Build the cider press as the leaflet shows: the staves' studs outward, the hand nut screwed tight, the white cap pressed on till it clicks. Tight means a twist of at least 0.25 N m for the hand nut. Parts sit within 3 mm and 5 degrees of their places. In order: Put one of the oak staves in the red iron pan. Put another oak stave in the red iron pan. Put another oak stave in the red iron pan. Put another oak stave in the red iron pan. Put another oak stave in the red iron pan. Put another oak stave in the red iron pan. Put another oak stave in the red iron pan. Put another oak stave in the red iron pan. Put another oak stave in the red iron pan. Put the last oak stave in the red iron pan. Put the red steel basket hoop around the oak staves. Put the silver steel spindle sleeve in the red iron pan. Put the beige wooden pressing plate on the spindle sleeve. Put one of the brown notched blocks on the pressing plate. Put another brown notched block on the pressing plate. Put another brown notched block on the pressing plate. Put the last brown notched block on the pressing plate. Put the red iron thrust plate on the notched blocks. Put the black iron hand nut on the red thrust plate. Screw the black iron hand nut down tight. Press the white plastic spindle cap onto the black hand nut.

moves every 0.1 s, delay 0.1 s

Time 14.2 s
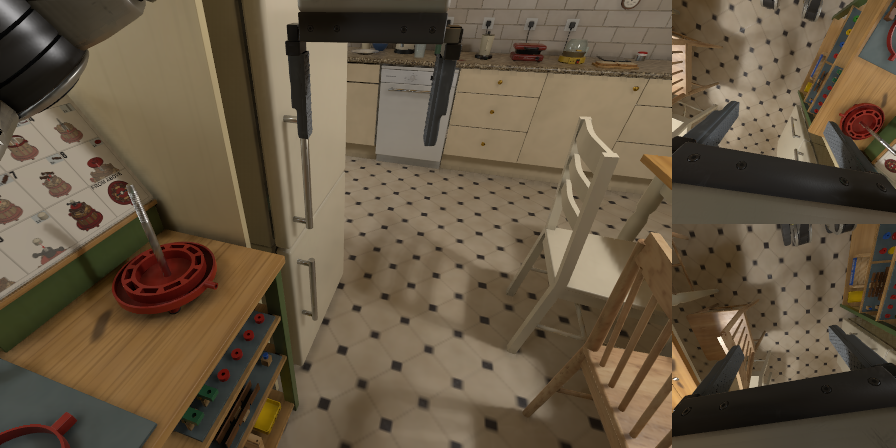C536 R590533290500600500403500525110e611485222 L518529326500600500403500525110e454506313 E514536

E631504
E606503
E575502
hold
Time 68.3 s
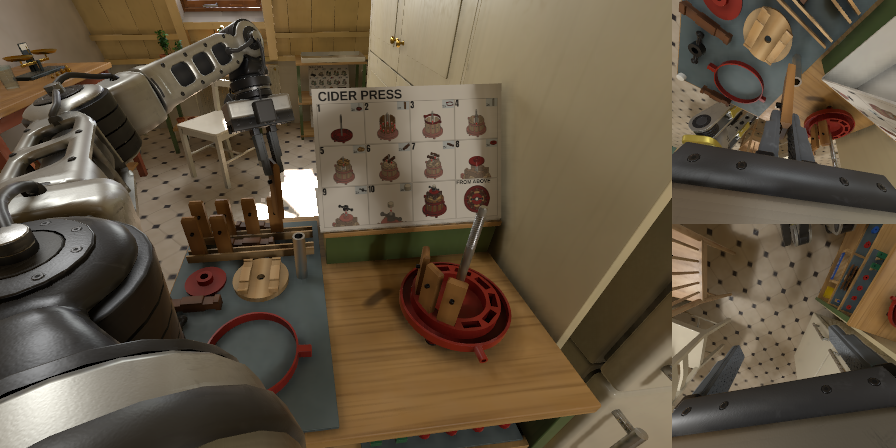C537 R610531223500600500439500579110e584484156 L476571384518592465589500546011e434534340 E552537

Re500501500 L536497491500533500500e530485512
L536496492501533499500e531484510
L536498492500533500500e534483508
L536498493500534500500e537485507
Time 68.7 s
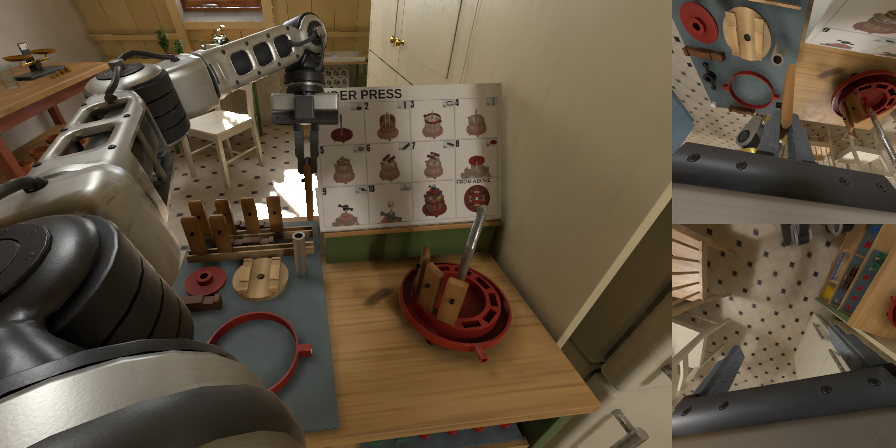C537 R610531223500600500439500579110e584484156 L492568379499592461600500496011e448529345 E552537

L536497493500534499500e537487505
L537498493500534500500e538489502
L537497493501534500500e539490501
L537497493500534500500e539489498
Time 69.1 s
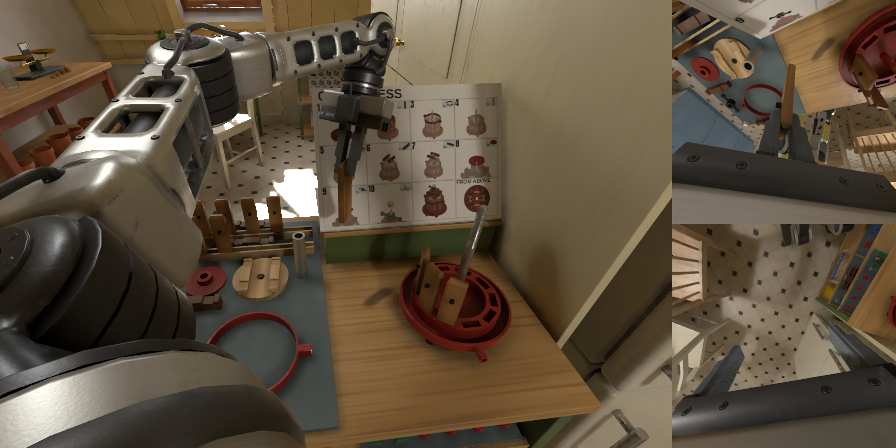C537 R610531223501600500439500579110e584484156 L508567376479592467584500446011e465522347 E552537

L537497493500534499500e538485495
L538497494500534500500e539483491
L538496494500534500500
L539496493500534500500
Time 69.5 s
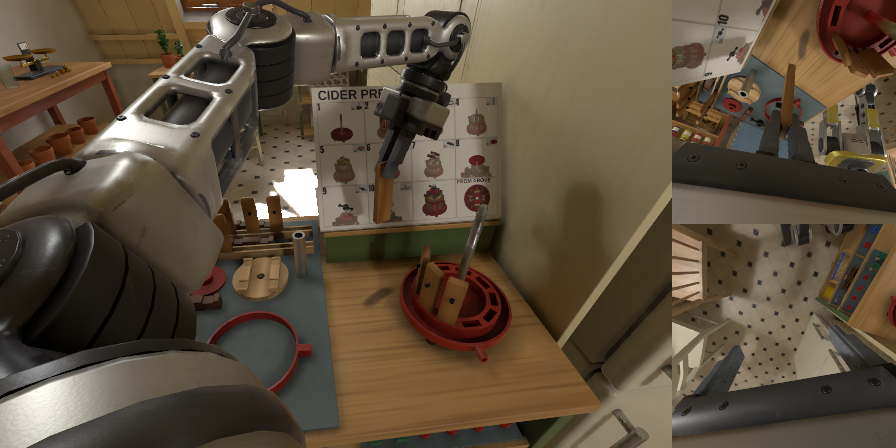C537 R610531223500600500439500579110e584484156 L525566373465592482545500411011e483516345 E552537

L539497494500534500500
L540498494500534500500
L541499493500534501500
L541500492500534501500
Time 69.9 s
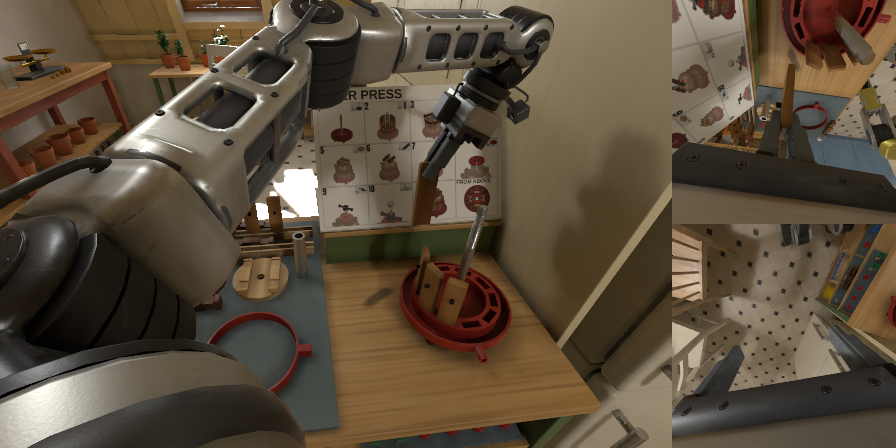C537 R610531223501600500439500579110e584484156 L542565370460592502494500400011e498515340 E552537

L541504492500534500500
L541508493500534500500
L539514493501534501500
L537521493501534500500
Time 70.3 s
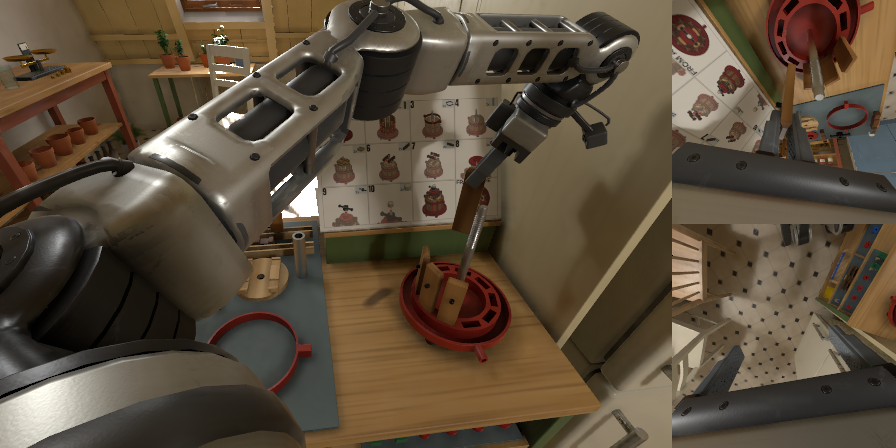C537 R610531223501600500439500579110e584484156 L561566366466591522444499417011e511516333 E552537

L531528494500533500500
L524534496500529500500
L514537498501518500500
L506536499
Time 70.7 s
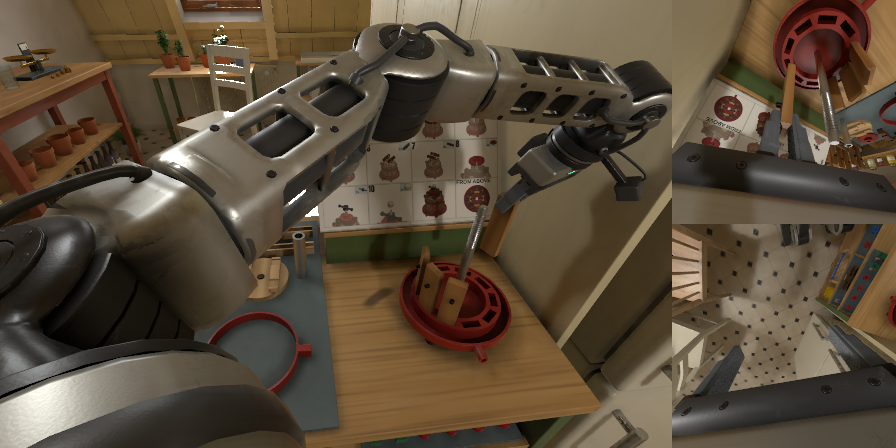C537 R610531223500600500439500579110e584484156 L575578364480591537411499454011e515520331 E552537

L502531499
L500525499500500500500
L499514500
L499505500
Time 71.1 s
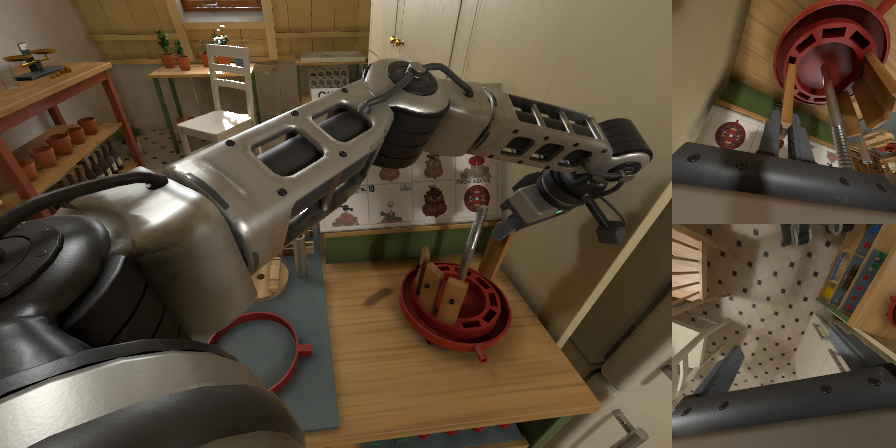C537 R610531223500600500439500579110e584484156 L576592363482590539409499459011e517527331 E552537

L500500500
hold
hold
L500501500
L500503501
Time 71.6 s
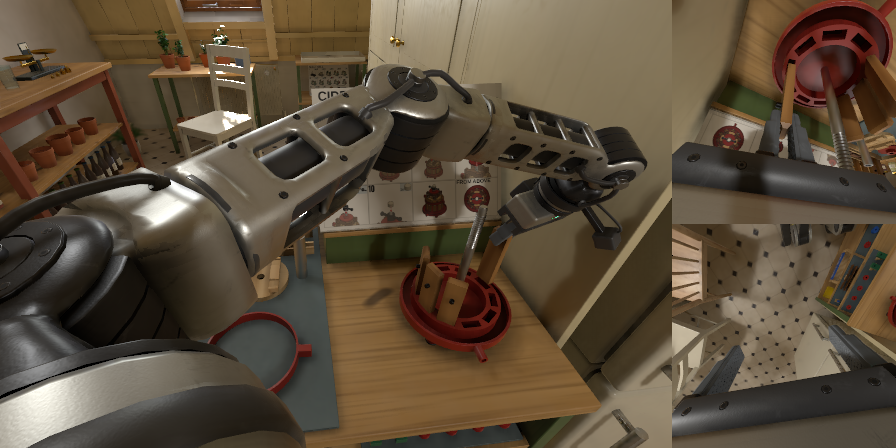C537 R610531223500600500439500579110e584484156 L576594363482590539409499459011e517528331 E552537

L500504501499501499500
L499504500
L499504500
L500505500
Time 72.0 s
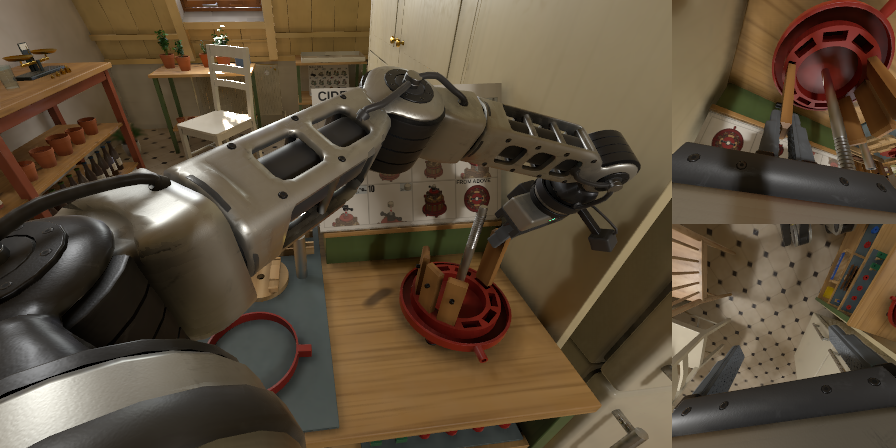C537 R610531223500600500439500579110e584484156 L576596363483591538409500460011e516529331 E552537

L500506500
L500506500
L500505500
L500505500
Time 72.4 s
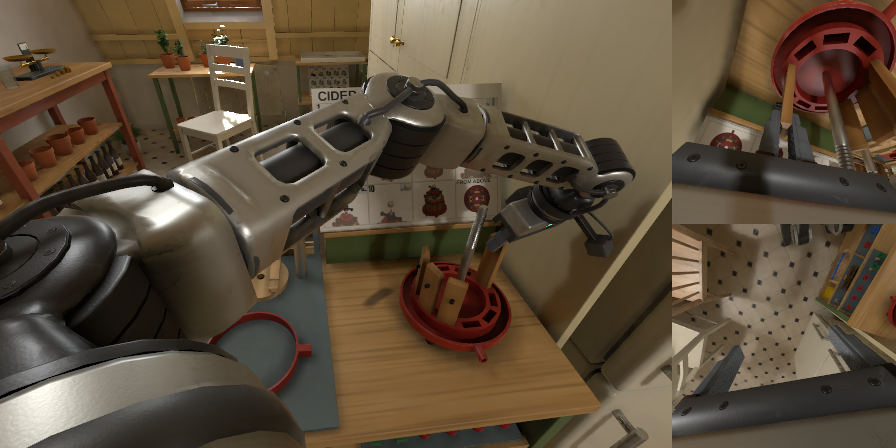C537 R610531223500600500439500579110e584484156 L576598363483591538409500460011e516530331 E552537

L500505500
L500505500
L500505500
L500505500
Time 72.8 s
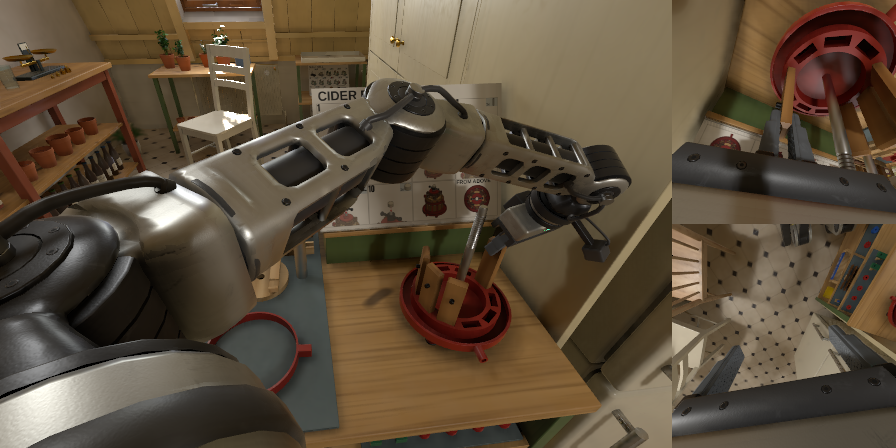C537 R610531223500600500439500579110e584484156 L576600363483591538409500460011e517531331 E552537

L500506500
L500505500
L500503500
hold
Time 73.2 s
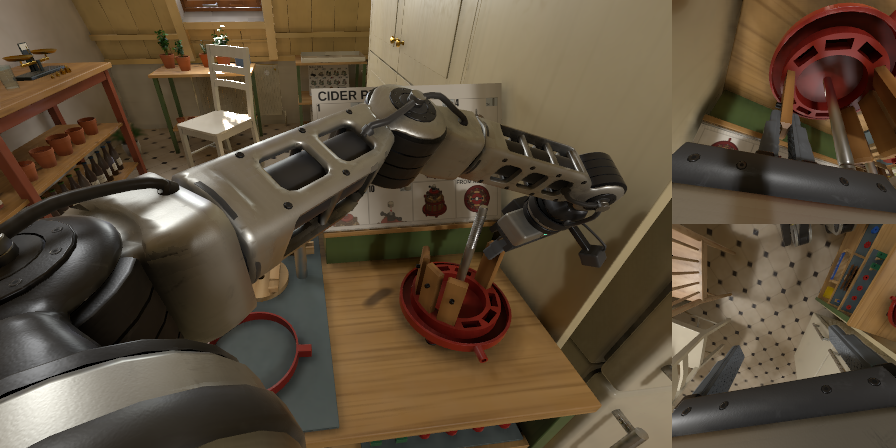C537 R610531223500600500439500579110e584484156 L576603363483591538409500459011e517533331 E552537

hold
L500500500500500500515
L500500500500500500513
hold
hold
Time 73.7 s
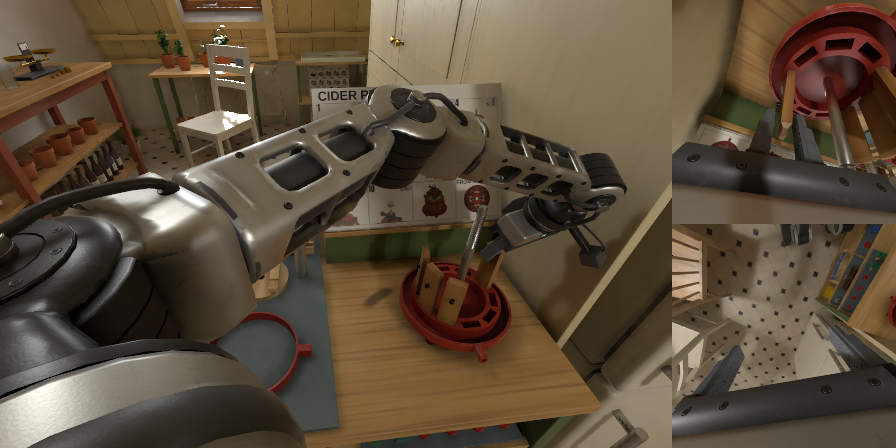C537 R610531223500600500439500579110e584484156 L576603363483591538409500459024e517533331 E552537

L500494499
L501481499
L500469502
L495462510
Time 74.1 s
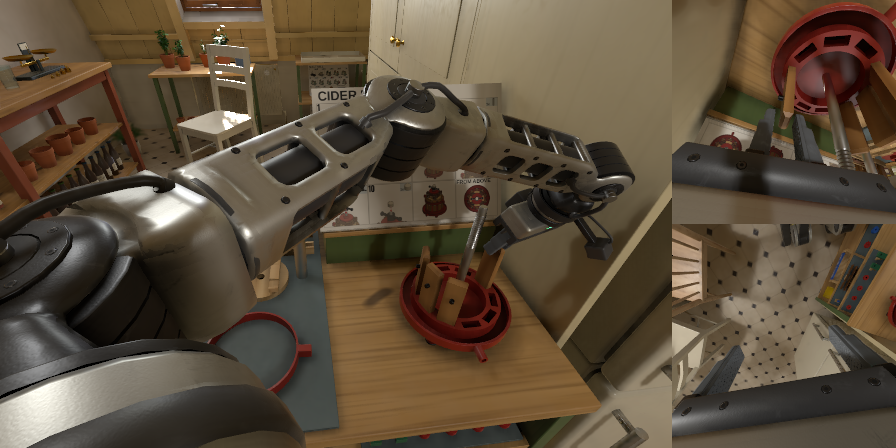C537 R610531223500600500439500579110e584484156 L576597363483591538409500460024e517531331 E552537

L486463519
L473471526
L462480527500500500510
L455488524
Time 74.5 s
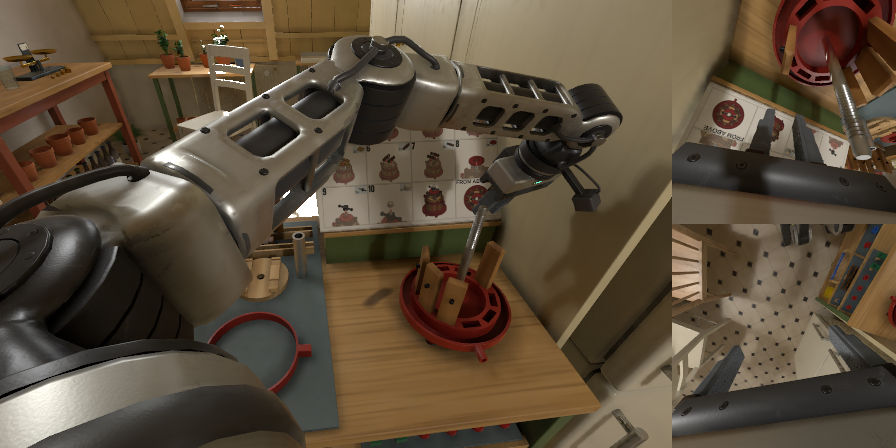C537 R610531223500600500439500579110e584484156 L568583372483591538409500460025e509522336 E552537

L450494518
L447497511500498500500
L446499507500495501500
L446500505500489501500
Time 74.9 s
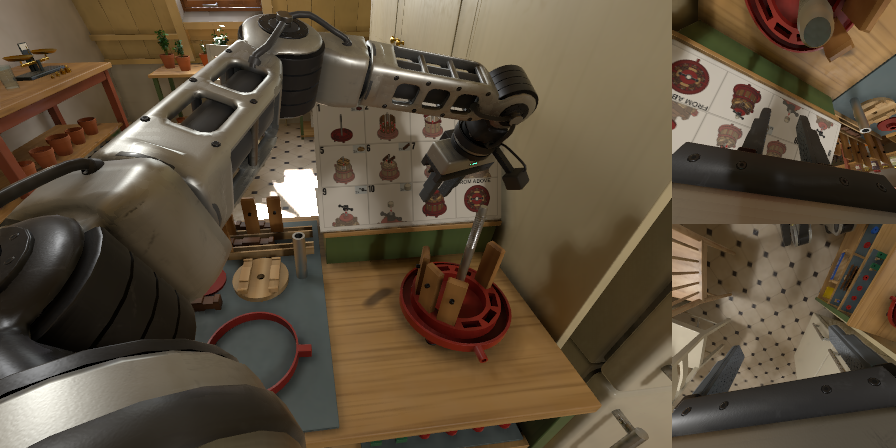C537 R610531223500600500439500579110e584484156 L545580379483591538409501458034e487518344 E552537

L445501504500484500500
L445502503500483500500
L445503503499483501500
L445503503499483501500e461505497
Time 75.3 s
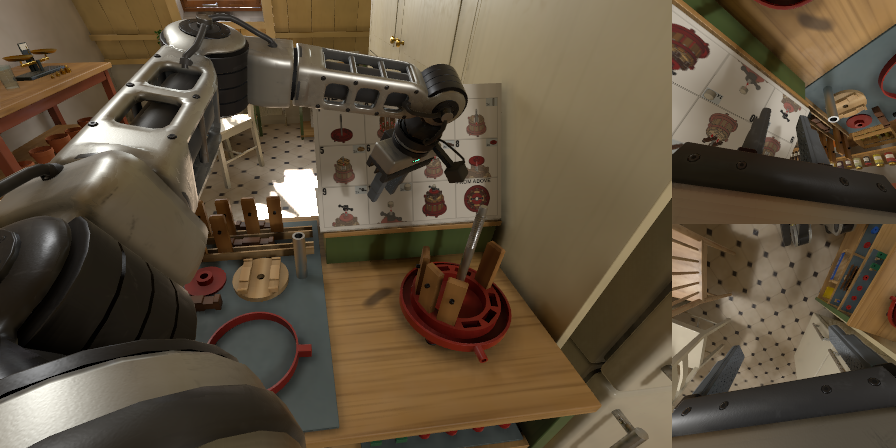C537 R610531223500600500439500579110e584484156 L521580381475591533421501439034e467519347 E552537

L445506503500483501500e461507495
L446508504500483500500e462510493
L446510504500482500500
L447512505500482501500
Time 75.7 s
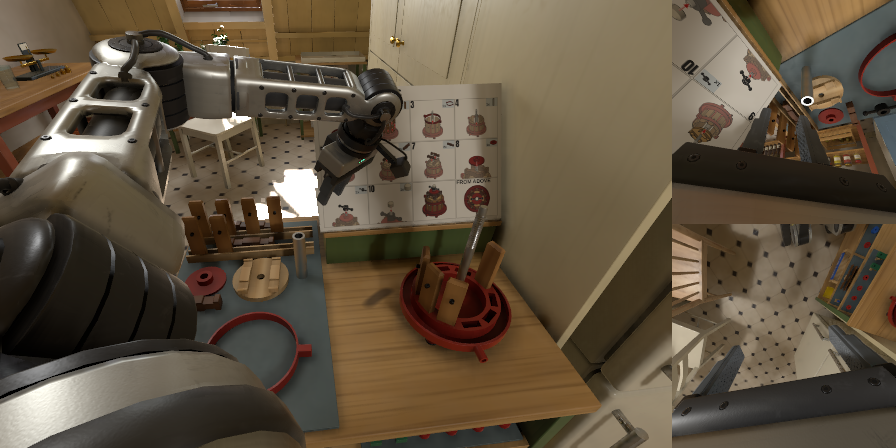C537 R610531223500600500439500579110e584484156 L496583383467591525440500420034e449523345 E552537

L447513506500482501500
L447512507500482500500
L448511507500481500500
L448509509500481501500
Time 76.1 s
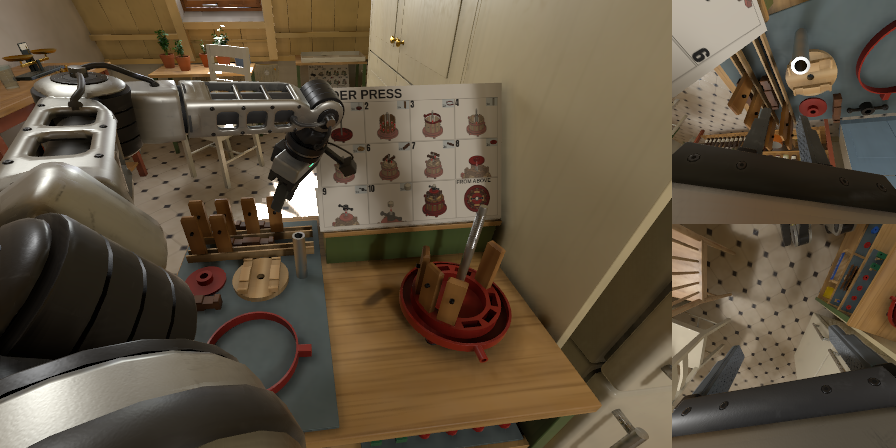C537 R610531223500600500439500579110e584484156 L472589386461591515465500406034e435530340 E552537

L448507510500481501500
L450503512500481501500
L454503513500482501500
L460505513500484500500
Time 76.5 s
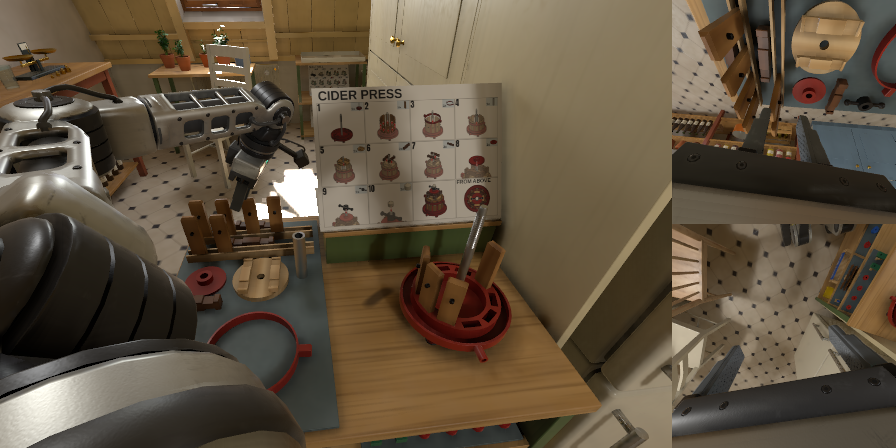C537 R610531223500600500439500579110e584484156 L450591391458591502494500400034e427535335 E552537

L470510510501488500500
L482516506501493501500
L492516503500496501500
L498509501
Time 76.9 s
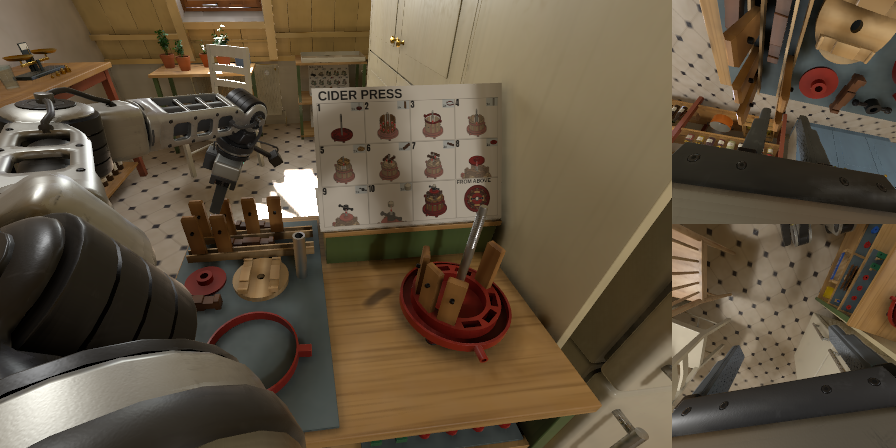C537 R610531223500600500439500579110e584484156 L438597395458591495511500401034e426536335 E552537

hold
hold
hold
L499508501501503499500
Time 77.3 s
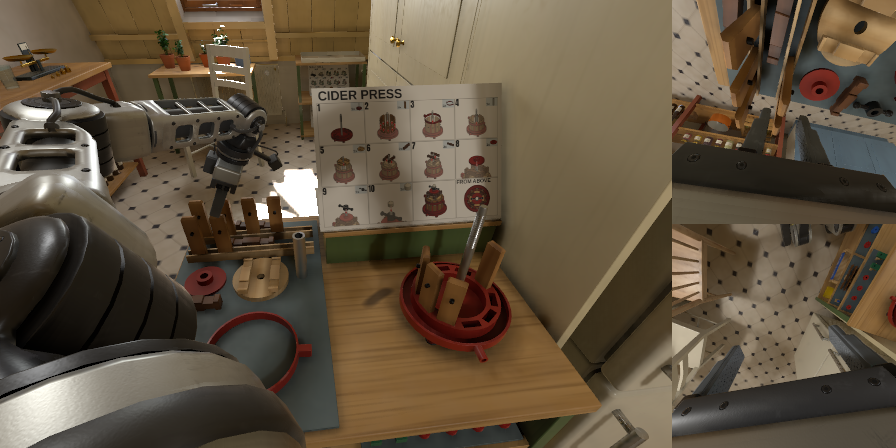C537 R610531223500600500439500579110e584484156 L438598395458590495511500401034e427535336 E552537

L497516501501505499500
L496518501
L497516500500502500500
L498513500
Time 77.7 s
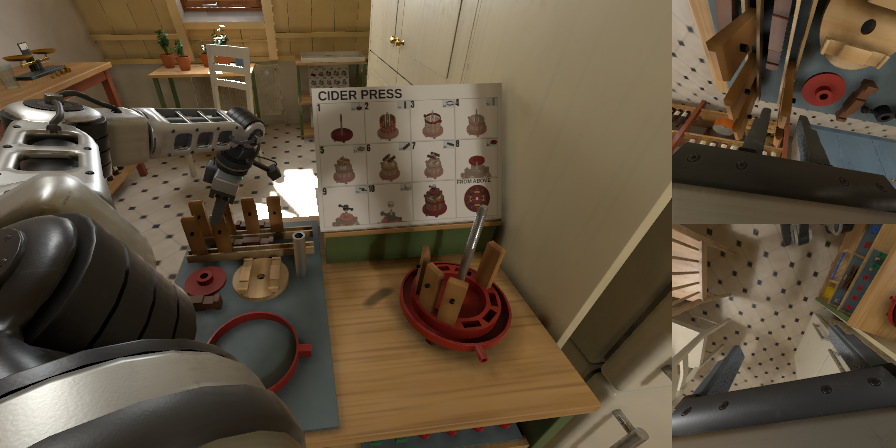C537 R610531223500600500439500579110e584484156 L437605395458591498507500400034e427536335 E552537

L498509500
L498505500
L500501500500500500466
hold
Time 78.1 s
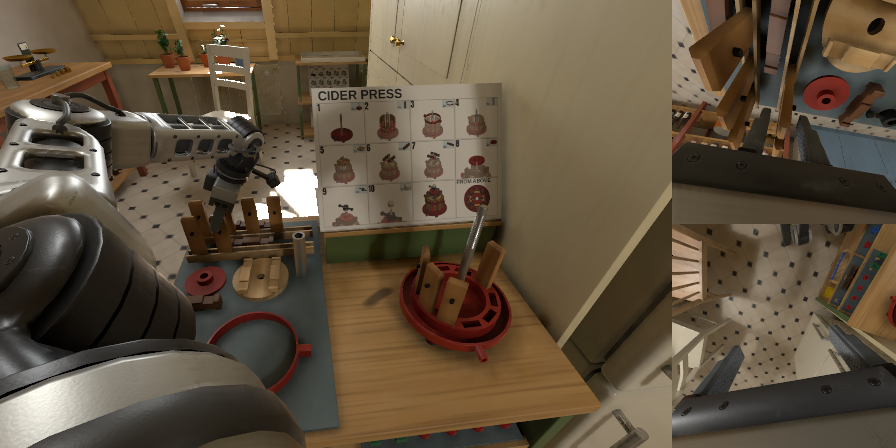C537 R610531223500600500439500579110e584484156 L436608395458591498506500400034e427536335 E552537

hold
hold
L500498500
L500487500
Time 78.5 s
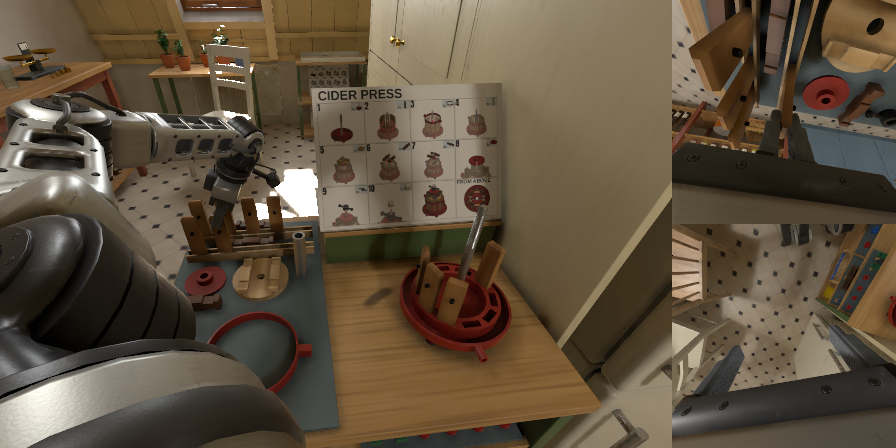C537 R610531223500600500439500579110e584484156 L436608395458591498506500400011e427536336 E552537

L502474499500501500500
L510470494500508500500
L520472487500517500500
L529480479500524500500
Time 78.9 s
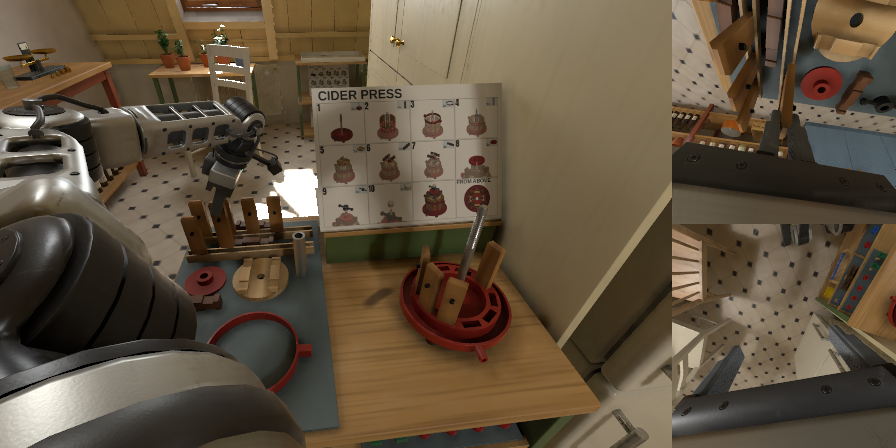C537 R610531223500600500439500579110e584484156 L439597393458591502497501400011e424537333 E552537

L535489471500530500500
L538495467499532500500
L540498467499532500500
L542499469499532500500
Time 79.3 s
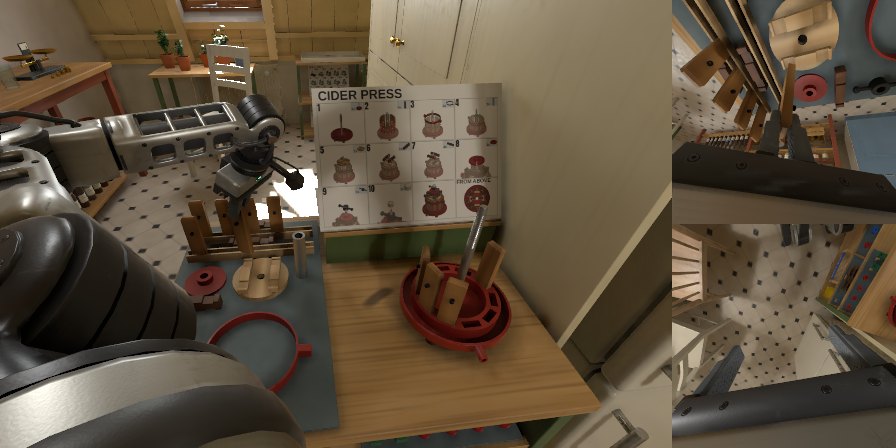C537 R610531223500600500439500579110e584484156 L455592380463591521453501412011e417539327 E552537

L544500471499532500500
L547500474499532500500
L550500479499531500500
L553500488499531500500
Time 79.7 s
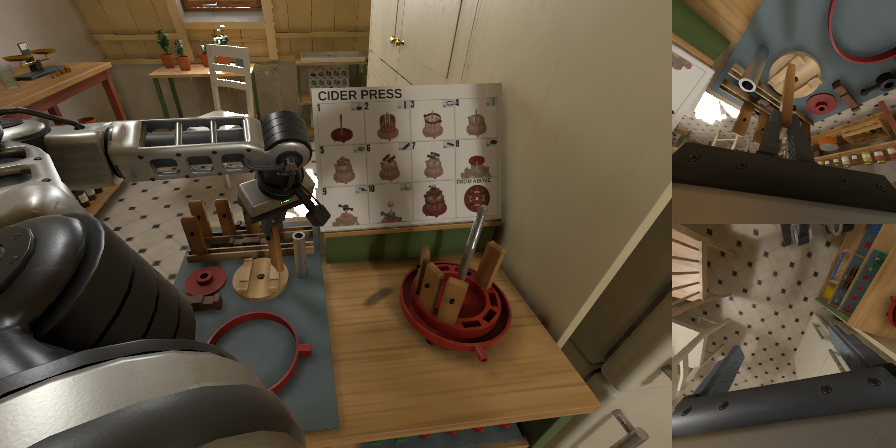C537 R610531223500600500439500579110e584484156 L475591368477591536417500445011e418538328 E552537

L555500496499531499500
L555499503499531499500
L554498510500531500500
L554498515500531500500e530488517
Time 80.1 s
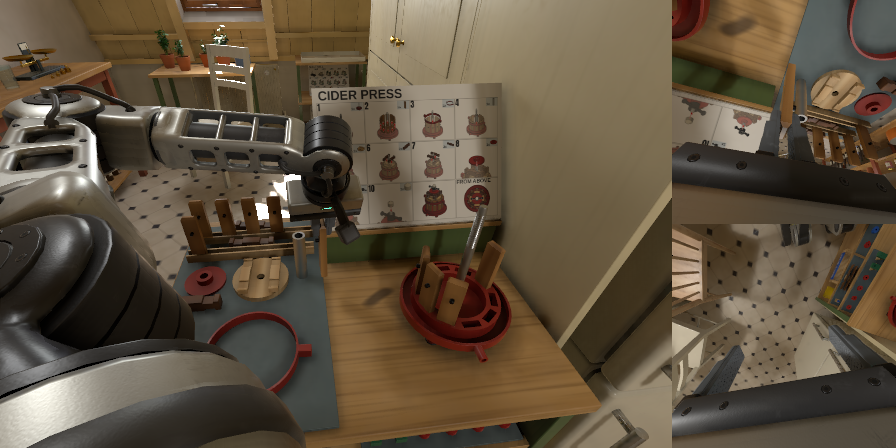C537 R610531223501600500439500579110e584484156 L499591367496591541401500489011e428534336 E552537

L554499516500531500500e529486514
L553498515500532499500
L553497513500531499500
L552497506500530499500
